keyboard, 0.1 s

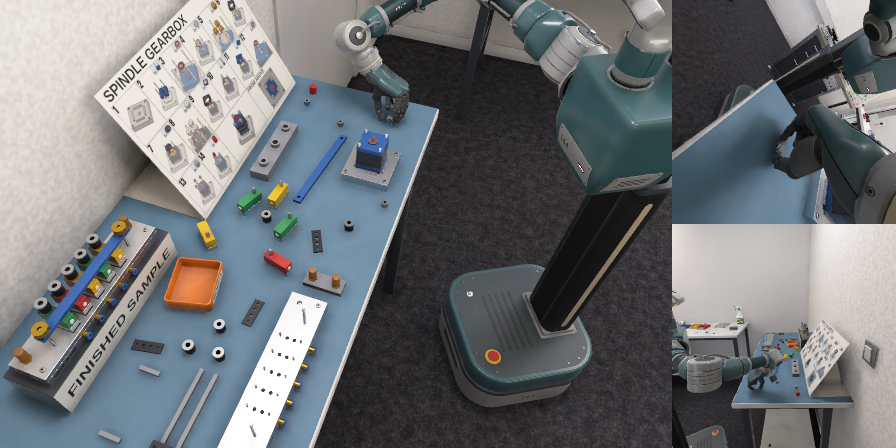R 137 900 1038, -4 96 -26, 99 -1 -16, 13, tips 14 27 124, 15 67 125, 6 44 70, -10 40 64, -21 40 57. Base. Camera 915, 0 79 61, 100 0 0

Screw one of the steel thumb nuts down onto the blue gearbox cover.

> i1 z2 thumb 1 -1 0 middle 0 0 1
